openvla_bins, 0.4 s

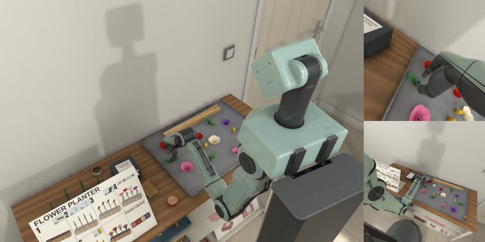R -54 175 1522, 1 74 67, -51 -57 64, 15, tips 19 32 149, 20 80 150, 8 52 90, -13 48 80. Base. Camera 1215, -1 -74 -67

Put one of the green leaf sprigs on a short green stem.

127 144 143 129 128 128 33 128 128 128 128 128 128 128 128 128 128 128 128 128 128 128
